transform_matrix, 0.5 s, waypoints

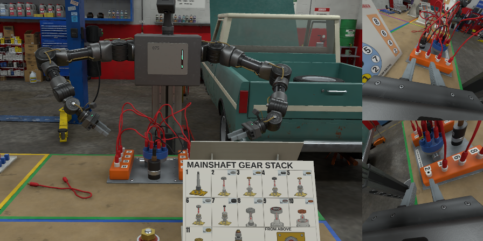R 359 -299 152, 0 78 -63, 99 -10 -13, 34. L 527 290 184, 15 -94 -32, -99 -15 0, 34. Base. Camera 2130 -23 697, -96 5 -26, 4 100 2
right matrix: 0.161 0.987 -0.002 0.359 0.619 -0.099 0.779 -0.299 0.769 -0.127 -0.627 0.152; gripper: 0.034
left matrix: 0.049 -0.988 0.146 0.527 -0.317 -0.155 -0.936 0.290 0.947 0.000 -0.321 0.184; gripper: 0.034
base: 0.000 0.000 0.000

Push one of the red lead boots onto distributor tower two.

right matrix: 0.536 0.842 -0.052 0.480 0.763 -0.458 0.456 -0.385 0.360 -0.284 -0.889 0.155
left matrix: 0.050 -0.988 0.146 0.528 -0.317 -0.155 -0.936 0.291 0.947 0.000 -0.320 0.185
